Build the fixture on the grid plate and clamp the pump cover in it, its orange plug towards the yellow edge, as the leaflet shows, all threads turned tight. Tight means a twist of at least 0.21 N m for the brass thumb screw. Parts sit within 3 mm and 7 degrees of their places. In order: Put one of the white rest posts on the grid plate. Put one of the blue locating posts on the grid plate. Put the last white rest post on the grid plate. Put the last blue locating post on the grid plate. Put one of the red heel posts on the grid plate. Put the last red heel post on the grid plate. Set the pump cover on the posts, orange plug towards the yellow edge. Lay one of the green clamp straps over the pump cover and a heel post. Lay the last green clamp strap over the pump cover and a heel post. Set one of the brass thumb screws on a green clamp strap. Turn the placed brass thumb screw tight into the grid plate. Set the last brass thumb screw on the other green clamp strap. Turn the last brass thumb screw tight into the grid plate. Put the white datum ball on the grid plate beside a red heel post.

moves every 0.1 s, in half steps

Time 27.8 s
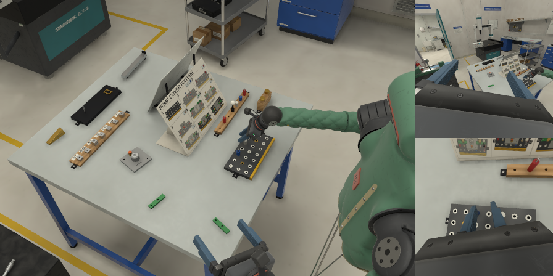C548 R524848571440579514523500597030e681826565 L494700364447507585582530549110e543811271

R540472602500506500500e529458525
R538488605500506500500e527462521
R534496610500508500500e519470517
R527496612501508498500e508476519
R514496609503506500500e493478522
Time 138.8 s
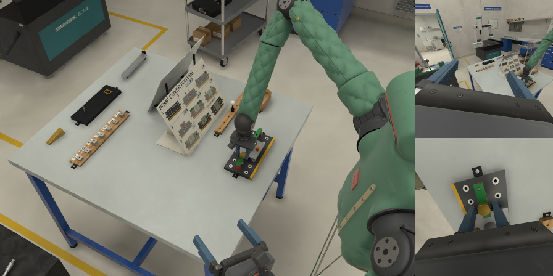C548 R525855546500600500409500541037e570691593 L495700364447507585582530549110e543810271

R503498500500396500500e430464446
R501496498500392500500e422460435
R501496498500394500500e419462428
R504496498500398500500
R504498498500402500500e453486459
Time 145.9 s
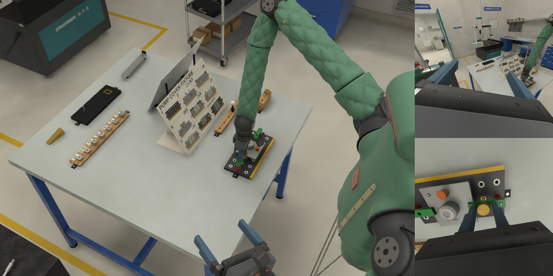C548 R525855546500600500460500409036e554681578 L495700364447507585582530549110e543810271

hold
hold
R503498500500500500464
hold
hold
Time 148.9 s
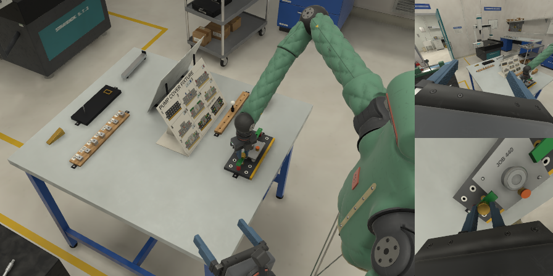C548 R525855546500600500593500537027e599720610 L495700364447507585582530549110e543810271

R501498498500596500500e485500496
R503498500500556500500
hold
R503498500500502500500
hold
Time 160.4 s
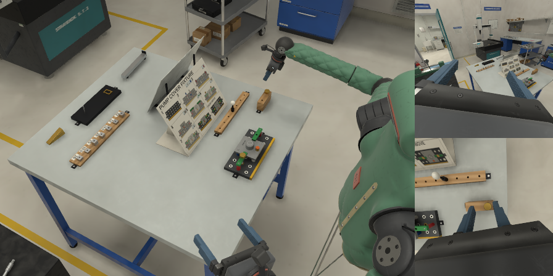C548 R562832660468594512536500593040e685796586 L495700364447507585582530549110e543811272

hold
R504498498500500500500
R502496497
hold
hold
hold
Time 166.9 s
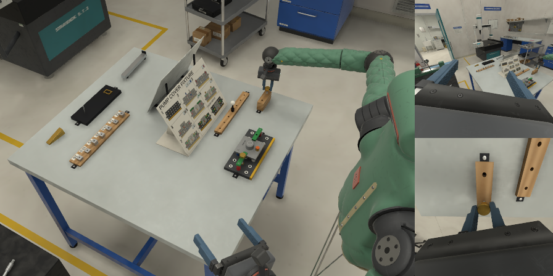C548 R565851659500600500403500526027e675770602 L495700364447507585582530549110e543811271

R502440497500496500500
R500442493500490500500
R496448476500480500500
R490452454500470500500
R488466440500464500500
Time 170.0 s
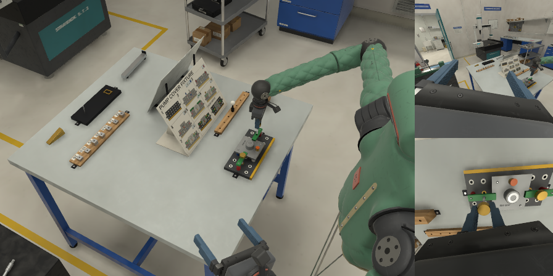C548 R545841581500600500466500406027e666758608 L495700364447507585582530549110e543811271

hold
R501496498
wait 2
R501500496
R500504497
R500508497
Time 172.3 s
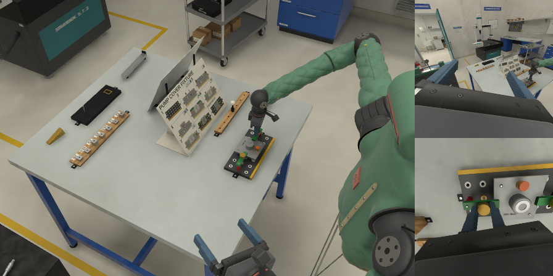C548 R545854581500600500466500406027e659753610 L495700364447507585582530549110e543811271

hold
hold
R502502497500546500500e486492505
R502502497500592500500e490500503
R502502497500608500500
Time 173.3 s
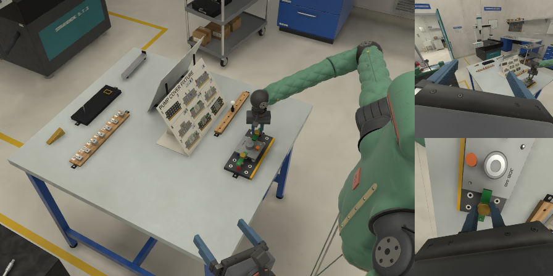C548 R545855581500600500401500515027e663763607 L495700364447507585582530549110e543811271

R502502497502610501500
R502502497500610500500
R502500497499610502500
R502500497499612502500
R502500497500614500500
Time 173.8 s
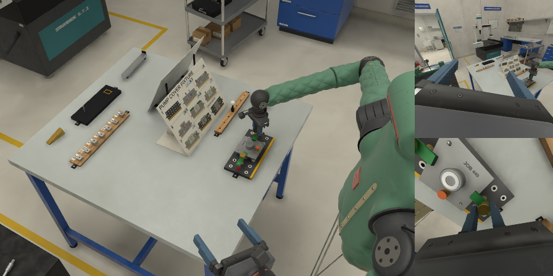C548 R545855581500600500462500593027e668779601 L494700364447507585582530549110e543811271

R502500497500612500500
R502500497500614500500
R502500497500612500500
R502500497500614500500e497594448
R502500497500614500500
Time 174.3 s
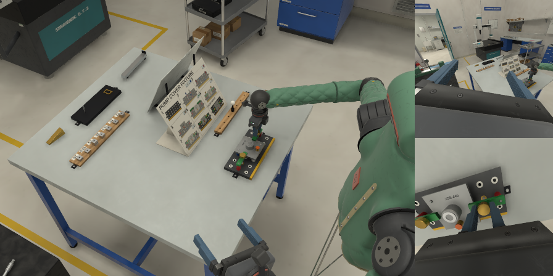C548 R545855581500600500562500579027e671801590 L495700364447507585582530549110e543811271

R502500497500610500500
R502500497502612501500e484596432
R502500497502610501500
R502500497499612502500
R502500497499612502500
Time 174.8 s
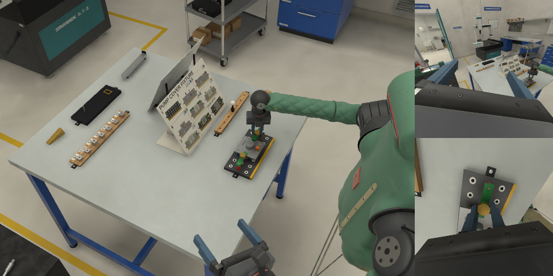C548 R545855581500600501599500488027e668825572 L495700364447507585582530549110e543811271

R502500497499612502500e458594414
R501500498499612502500
R501500498499612502500
R501500498499612502500e458554437
R501500498499608502500e476526469
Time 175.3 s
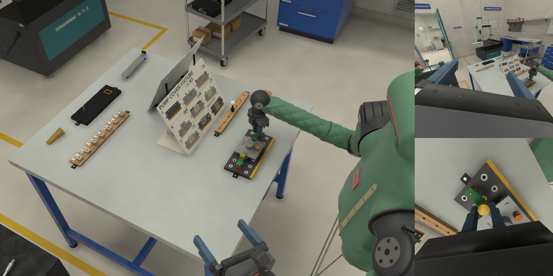C548 R545855581500600500540500408027e658845551 L494700364447507585582530549110e543810271

R503500500499568502500e489508491
hold
hold
hold
R501502498500500500510
hold
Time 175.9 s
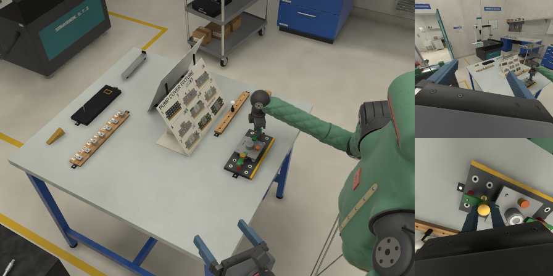C548 R545855581500600500511500401027e658846550 L495700364447507585582530549110e543811271

hold
hold
R503498500
hold
R503496500500476500500
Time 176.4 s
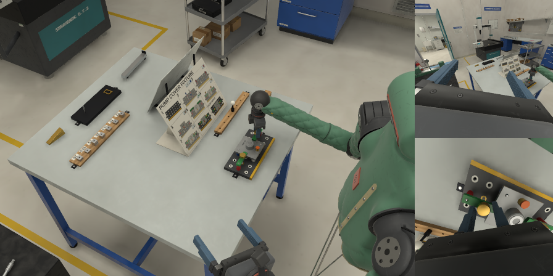C548 R544855581500600500513500401037e658846549 L494700364447507585582530549110e543811271

R503496500500432500500
R503496500500400500500
R504498501500392500500
R503498500499392502500
R500496500499390502500
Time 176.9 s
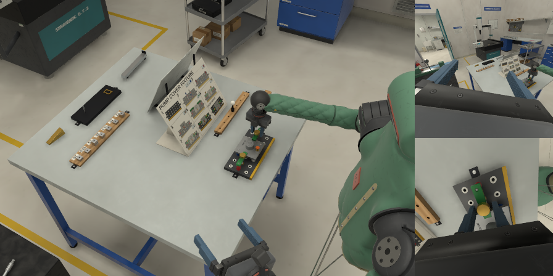C548 R545855581500600500587500450037e667827570 L495700364447507585582530549110e543811271

R500496500500392500500e512416573
R501496498500390500500
R502496497499390502500
R502496497499392502500
R503494500500392500500
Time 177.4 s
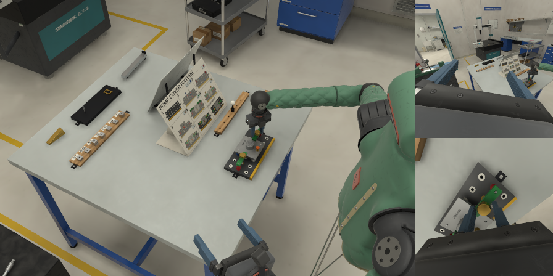C548 R545855581500600500587500549037e671803588 L495700364447507585582530549110e543811271

R503494500500390500500e488418551
R501496498500392500500
R501496498500392500500
R501496498500392500500
R502496497499390502500
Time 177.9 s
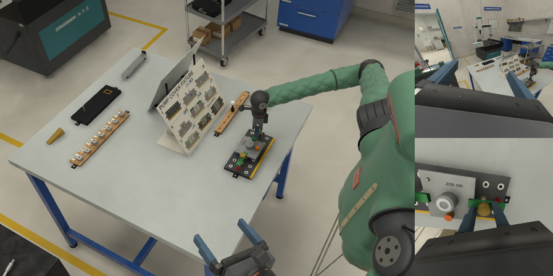C548 R544855581500600500503500600037e668781600 L495700364447507585582530549110e543811271

R502494497499392502500
R504496498500392500500
R504496498500392500500
R501496498500392500500
R501494498500394500500
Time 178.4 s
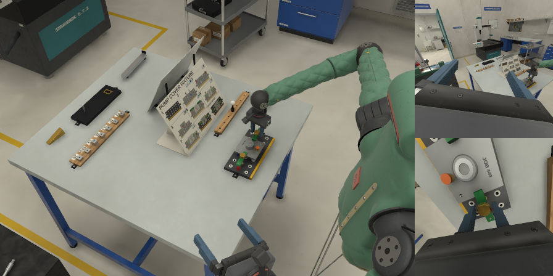C548 R544855581500600500416500555037e663763607 L495700364447507585582530549110e543811271

R501494498500392500500
R504496498500392500500
R504496498500392500500
R502494497500390500500
R502494497500390500500
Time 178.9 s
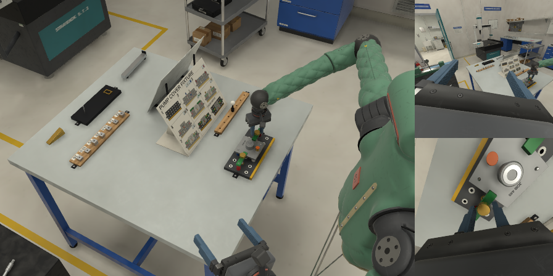C548 R545855581500600500406500467037e660755610 L495700364447507585582530549110e543811271

R502496497500390500500
R502496497500392500500
R504496498500416500500
R504496498500460500500
hold
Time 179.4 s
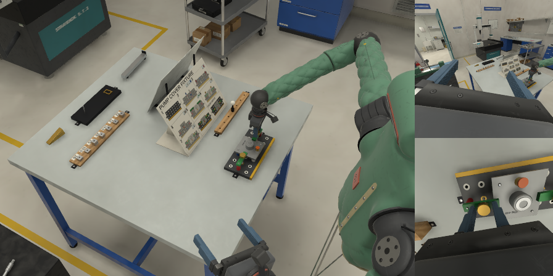C548 R545855581500600500458500409037e658752610 L495700364447507585582530549110e543811271

hold
R501496498500502500463
hold
hold
hold
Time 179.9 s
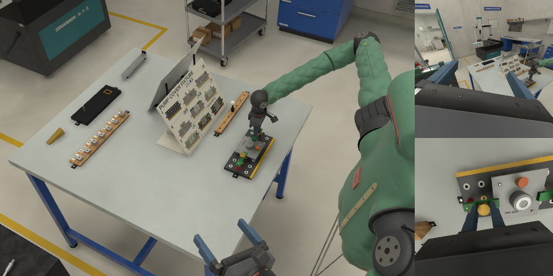C548 R545855581500600500458500409027e658752611 L495700364447507585582530549110e543811271

R502496497500524500500e482482507
R502496497500568500500
R502496497500600500500
R502496497500610500500e492504501
R502496497500610500500
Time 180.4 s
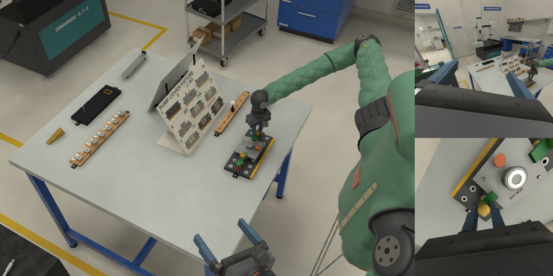C548 R545855582500600500407500463027e659754610 L495700364447507585582530548110e543811271

R502496497500608500500e494506501
R502496497500610500500
R502496497500610500500
R502496497500612500500
R502496497500610500500e505534491
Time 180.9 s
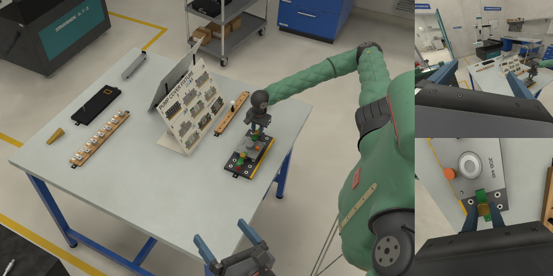C548 R545855582500600500415500553027e663763607 L495700364447507585582530549110e543811271

R502496497500612500500
R502496497500610500500
R502496497500610500500
R502496497499612502500
R501496498499610502500
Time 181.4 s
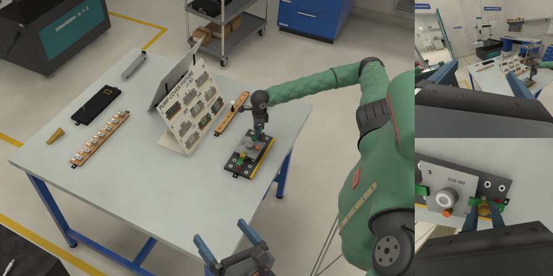C548 R545855581500600500514500599027e668778601 L494700364447507585582530549110e543811271

R501496498500612500500
R501496498500610500500
R501496498500610500500
R501496498500612500500
R501496498502612501500
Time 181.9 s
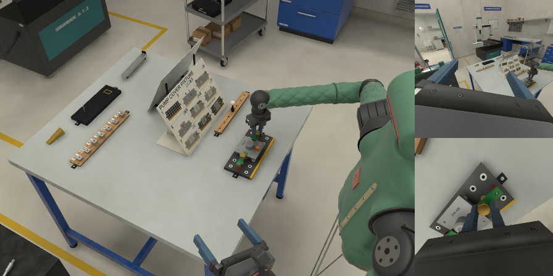C548 R545855581500600500593499538027e671800590 L495700364447507585582530549110e543811271

R501496498502610501500
R501496498499610502500
R501496498499612502500e480596431
R501496498500612500500
R501496498502610501500
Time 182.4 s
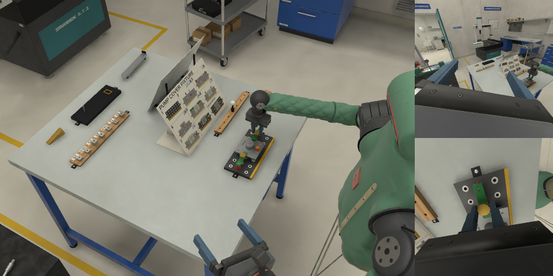C548 R545855581501600500579499439027e668824573 L495700364447507585582530549110e543811271

R501496498502610501500
R502496497499586502500
R502496497499544502500
hold
hold
R504496498500498500510
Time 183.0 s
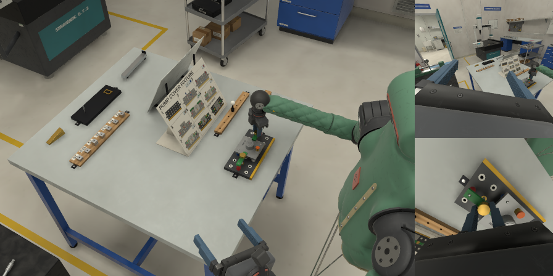C548 R545855581500600500541500409027e663837560 L495700364447507585582530549110e543811271

R504496498500498500509
hold
hold
R501498498500492500500
R500498500500454500500e506470535
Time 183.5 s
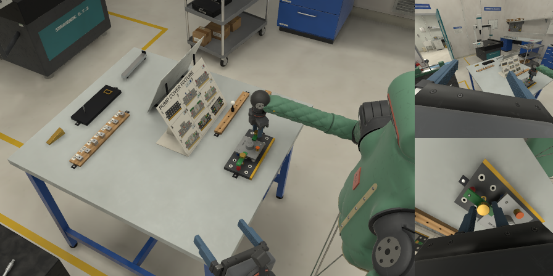C548 R545855581500600500543500410036e664836561 L495700364447507585582530549110e543811271

R502498501500412500500
R503496500500392500500
R503498500499390502500
R503496500499390502500
R501496498500390500500e503414568
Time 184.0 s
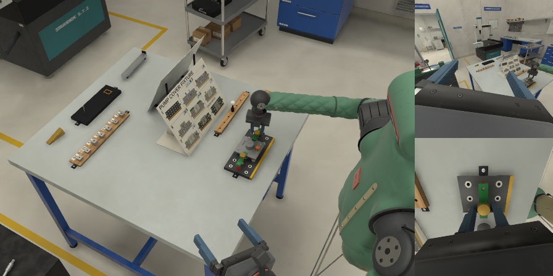C548 R545855581500600500596500472036e670814580 L495700364447507585582530549110e543811271

R501496498500388500500
R501496498500386500500
R501496498499388502500
R502496497499388502500
R504496498500390500500e484422543
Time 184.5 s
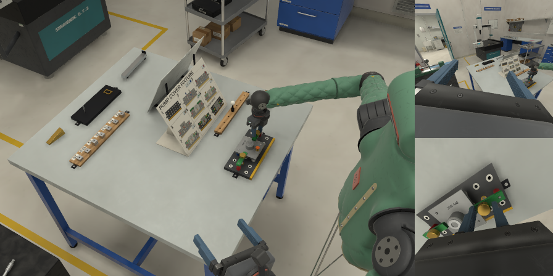C548 R545855581500600500566500576036e670790595 L495700364447507585582530549110e543811271

R504494498500388500500
R501496498500388500500
R501496498500390500500
R502496497500392500500
R502496497500390500500
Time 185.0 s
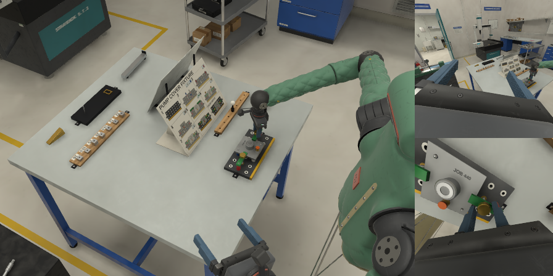C548 R545855581500600501467499594036e665770605 L495700364447507585582530549110e543811271

R501496498500392500500
R501494498500390500500
R504494498500390500500
R504496498500388500500
R502496497498388499500
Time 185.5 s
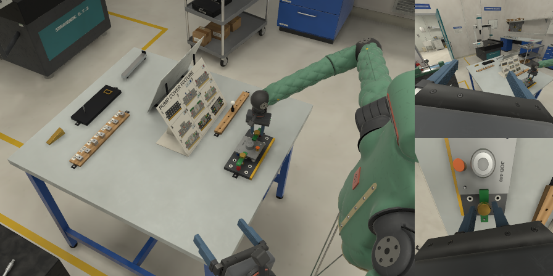C548 R545855581500600500402500519036e661758609 L495700364447507585582530549110e543811271

R502494497500390500500
R502496497500388500500
R504496498500390500500
R503494500500388500500e471464511
R504496498500396500500
